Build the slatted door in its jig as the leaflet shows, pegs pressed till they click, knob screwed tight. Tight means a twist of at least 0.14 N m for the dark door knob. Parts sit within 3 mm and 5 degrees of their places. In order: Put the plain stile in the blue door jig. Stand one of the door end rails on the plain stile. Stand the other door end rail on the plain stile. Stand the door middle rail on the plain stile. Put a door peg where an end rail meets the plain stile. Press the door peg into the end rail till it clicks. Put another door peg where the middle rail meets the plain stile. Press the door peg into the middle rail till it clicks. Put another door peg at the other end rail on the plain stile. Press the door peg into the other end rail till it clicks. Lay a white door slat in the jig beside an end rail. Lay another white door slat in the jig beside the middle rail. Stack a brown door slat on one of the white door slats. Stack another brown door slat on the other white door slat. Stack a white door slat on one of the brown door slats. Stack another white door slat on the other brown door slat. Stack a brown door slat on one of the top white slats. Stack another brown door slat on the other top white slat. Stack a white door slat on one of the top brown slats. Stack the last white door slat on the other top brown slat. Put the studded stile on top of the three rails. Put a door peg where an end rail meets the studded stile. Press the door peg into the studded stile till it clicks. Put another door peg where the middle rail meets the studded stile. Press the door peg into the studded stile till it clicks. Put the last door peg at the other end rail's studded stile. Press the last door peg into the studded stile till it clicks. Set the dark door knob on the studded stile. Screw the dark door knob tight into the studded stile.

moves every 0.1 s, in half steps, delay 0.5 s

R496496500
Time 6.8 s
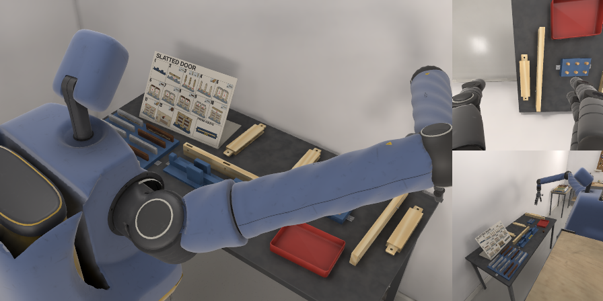C539 R641766534499600500426500567152t500408677i515590678m485590678e600654435

hold
R498498500
Re504500506
Re506496506
R496496500e506492506
Re506494506
Re506492506
Re508488506
Re508486508
Re508486508
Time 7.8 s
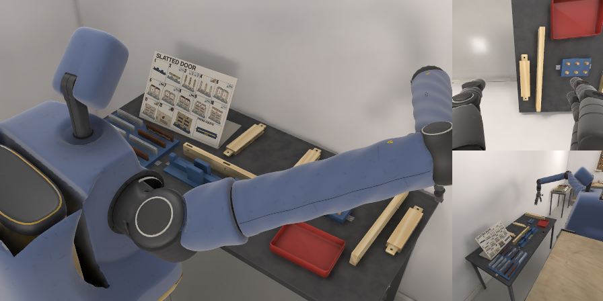C539 R641766534499600500426500567152t500408677i515590678m485590678e601652435

Re508488508
Re508486508
Re508484508
Re508484508
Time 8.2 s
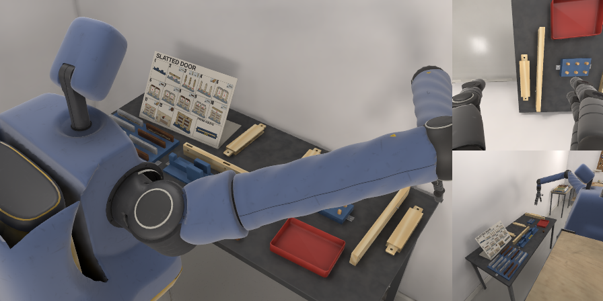C539 R641766534499600499426500567152t500408677i515590678m485590678e602649436

Re508484510
Re508484510
Re508482510
Re506482510
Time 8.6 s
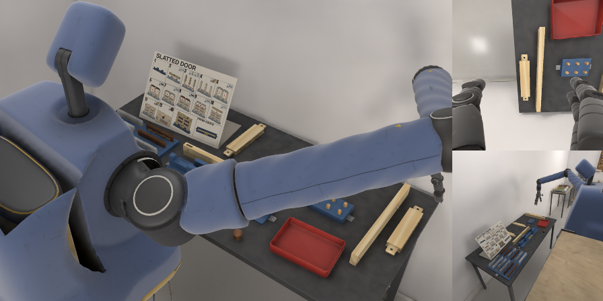C539 R641766534499600499426500567152t500408677i515590678m485590678e603645437

Re506484510
Re506486510
R498494500e506488510
Re504492510
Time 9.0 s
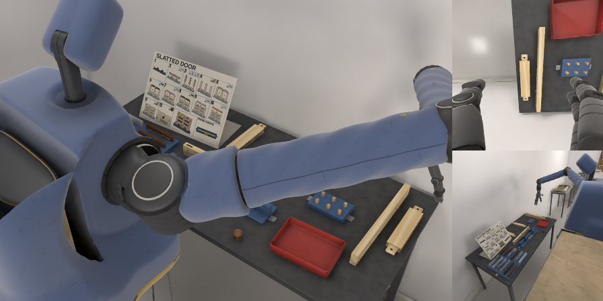C539 R641766534499600499426500567152t500408677i515590678m485590678e604640438

Re502496508
Re502498506
hold
Re502502506
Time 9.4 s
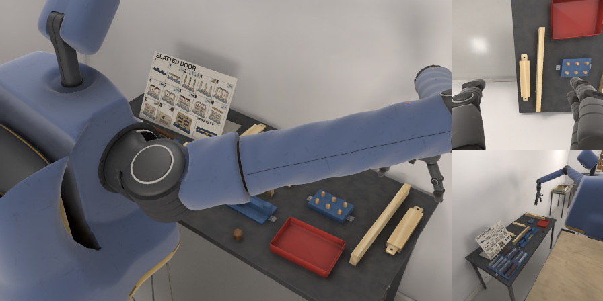C539 R641766534499600499426500567152t500408677i515590678m485590678e605635440

hold
hold
hold
hold
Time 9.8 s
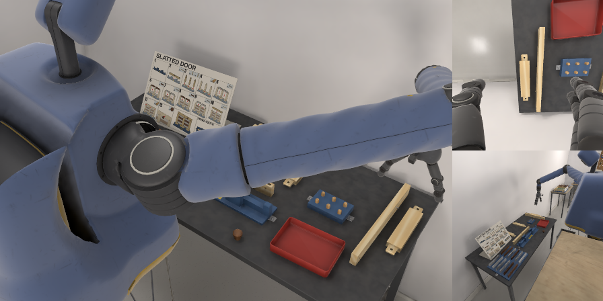C539 R641766534499600500426500567152t500408677i515590678m485590678e606633440

R490502498500508500500t500504500i500496500m500496500
R484508494500514500500t500512500i500488500m500488500e506526494
R484510494500514500500e508536492
R488506496500510500500t500510499i500490499m500490499e506530494
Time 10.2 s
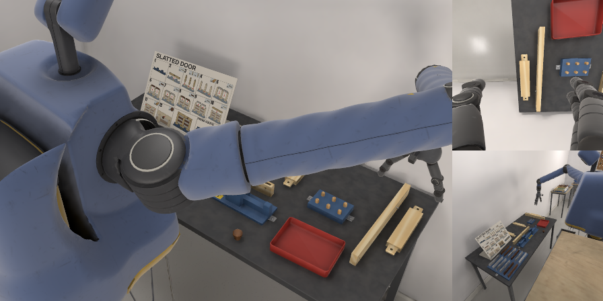C539 R641766534499600500426500567152t500408677i515590678m485590678e606633440

R492502498t500508499i500490499m500490499e504522500
Rt500507500i500489500m500489500
Rt500506500i500488500m500488500
Rt500506500i500488500m500488500
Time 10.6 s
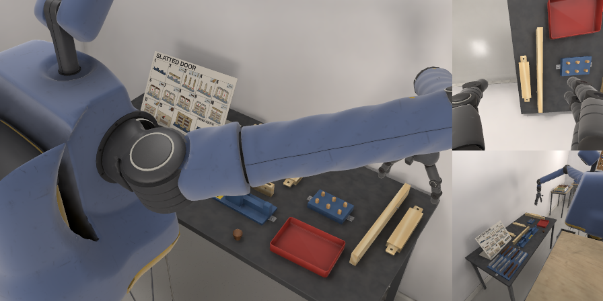C539 R639768533499600500431500572139t500418677i515580679m485580679e606637438

R496494500500502500500t500507500i500488500m500488500
Rt500508500i500488500m500488500
Rt500508500i500488500m500488500 B500502500
Rt500509500i500488500m500488500 B500507501
